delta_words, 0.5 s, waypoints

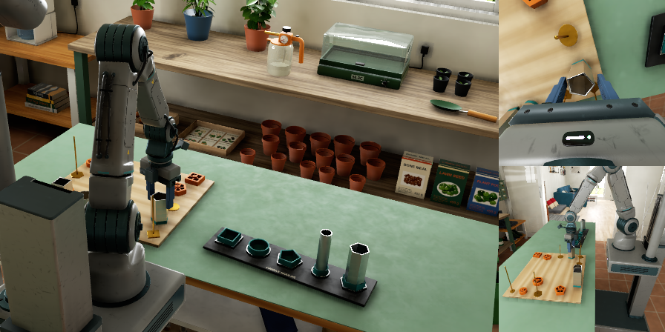R -191 963 1492, 0 100 0, 81 0 -59, 59. Base. Camera 1047, 3 49 87, 100 -6 0

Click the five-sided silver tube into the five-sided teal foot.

R right 1 down 17 tipaway 0 close 40 B500500500
